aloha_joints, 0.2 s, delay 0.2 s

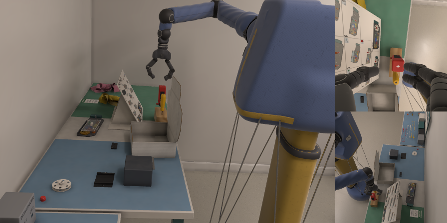R joints 122 68 -125 125 -79 4 -48, 586 -446 274, 3 -1 -100, -98 -22 -3, 57, tips 0 -40 165, 15 39 167, -15 39 167. Torso joints 857. Camera 326 1336 666, 10 -94 -32, -99 -13 8
[2.125, 1.183, -2.179, 2.188, -1.381, 0.076, -0.839, 0.37, 0.000, -0.040, 0.165, 0.015, 0.039, 0.167, -0.015, 0.039, 0.167, 0.857]

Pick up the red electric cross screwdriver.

[2.112, 1.207, -2.189, 2.193, -1.392, 0.080, -0.890, 0.37, 0.000, -0.040, 0.164, 0.015, 0.039, 0.167, -0.015, 0.040, 0.167, 0.858]
